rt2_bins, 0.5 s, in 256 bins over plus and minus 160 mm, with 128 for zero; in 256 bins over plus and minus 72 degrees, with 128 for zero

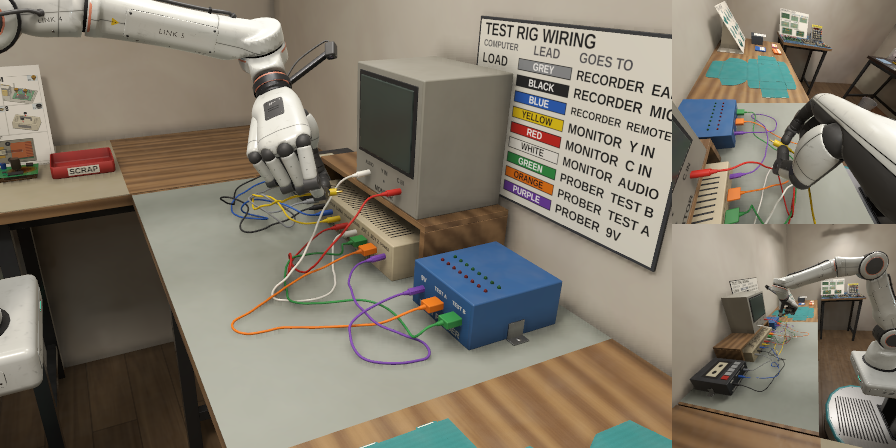R 662 -195 174, 34 -19 -92, -48 -88 0, 0, tips 26 54 154, 26 78 156, 9 64 89, -14 62 80, -31 60 72. Base. Camera 299 -1013 519, 39 83 -40, 90 -43 0

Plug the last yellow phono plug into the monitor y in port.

0 160 158 128 129 128 160 255 128 128 128 128 128 128 128 128 128 128 128 128 128 128 128 128 128 128
